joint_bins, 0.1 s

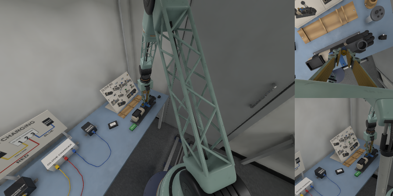R joints -2 44 111 0 26 170, 756 29 144, 0 0 -100, 20 -98 0, 24. Torso joints 223. Base. Head -14 44. Camera 60 190 857, 70 -18 -69, -25 -97 0

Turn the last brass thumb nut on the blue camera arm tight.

128 128 128 128 128 119 50 128 128 128 128 128 128
